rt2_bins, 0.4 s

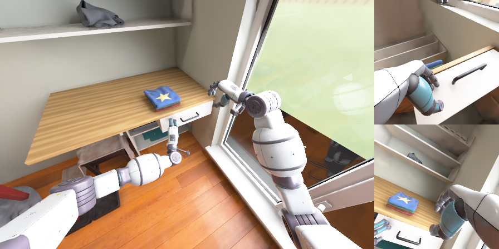R 772 -137 981, 49 35 -80, 75 28 59, 40, tips 21 28 153, 30 89 154, 6 88 154. L 846 98 702, 93 13 -34, -34 -4 -94, 40, tips 21 -27 153, 30 -88 154, 6 -87 154. Base. Head 0 46. Camera 227 0 1353, 69 0 -72, 0 -100 0

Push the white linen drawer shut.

0 127 128 128 128 128 128 140 128 122 128 128 134 128 128 134 128 121 125 128 128 129 127 133 128 134 128 128 121 128 128 119 128 128 128 128 128 128
